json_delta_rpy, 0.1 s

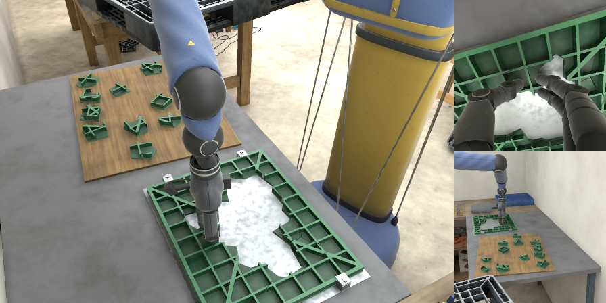R 820 6 31, -2 1 -100, -63 -78 0, 24, tips 0 -24 176, 15 19 178, -15 26 178. Base. Camera 1216 430 754, -55 -52 -65, -68 73 0

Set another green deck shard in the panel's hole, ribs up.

{"arm": {"grip": 0.17, "middle": {"middle_x": 0.0, "middle_y": -1.2, "middle_z": 0.1}}}
